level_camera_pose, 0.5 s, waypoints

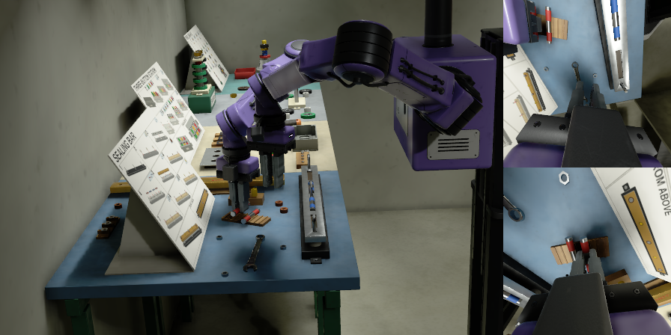R -67 617 1589, -1 100 0, -87 -1 49, 11. L 15 509 1446, -1 100 0, 87 0 -49, 16. Base. Camera 655, -2 31 95, 100 6 0
R483654647499600500413499549011 L504627612499600500587500451016 B500500500

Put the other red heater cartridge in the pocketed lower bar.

R498641660500600500406500535008 L500632619
